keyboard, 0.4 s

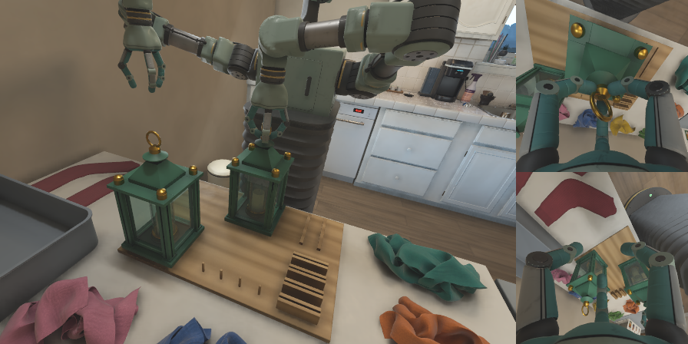R -306 170 754, 0 100 0, 100 0 8, 63, tips 0 -40 147, 34 20 147, -34 19 147. L 43 256 623, 0 100 0, 90 0 44, 19, tips 0 18 132, 15 -8 132, -15 -8 132. Base. Camera 530, 5 50 87, 100 -9 0

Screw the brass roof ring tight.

L> d1 e3 x15 thumb 0 2 2 index 2 0 1 middle -3 -3 2
